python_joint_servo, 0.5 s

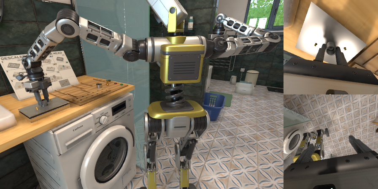R joints 148 88 -109 134 -60 116 -128, 241 -329 1130, 0 0 -100, 0 -100 0, 110. L joints 44 129 -101 79 136 -55 3, 5 697 942, 0 0 -100, 95 -31 0, 31. Torso joints 431. Base. Camera -744 217 1257, 93 -5 -37, -6 -100 -2
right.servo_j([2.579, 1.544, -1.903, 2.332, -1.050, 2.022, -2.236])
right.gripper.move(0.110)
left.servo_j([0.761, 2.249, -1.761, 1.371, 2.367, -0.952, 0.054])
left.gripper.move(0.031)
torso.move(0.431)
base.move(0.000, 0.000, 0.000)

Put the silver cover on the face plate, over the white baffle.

left.servo_j([0.760, 2.252, -1.758, 1.372, 2.366, -0.955, 0.054])
left.gripper.move(0.041)
